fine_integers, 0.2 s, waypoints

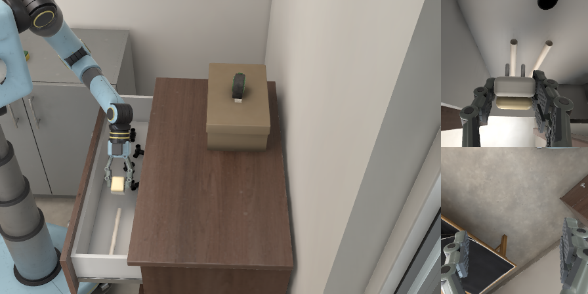R 379 -366 1029, 0 0 -100, 0 100 0, 104. L 334 241 871, 45 -46 -77, 71 70 0, 44. Camera 1317 -320 2174, -48 51 -71, 70 72 3
37928,-36646,102943,8,-31411,-19,10400,33365,24064,87057,9576,22882,-3466,4442

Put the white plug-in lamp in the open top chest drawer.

37953,-36662,102923,9,-31410,-20,10396,32514,25200,82725,10393,22590,-3763,3543
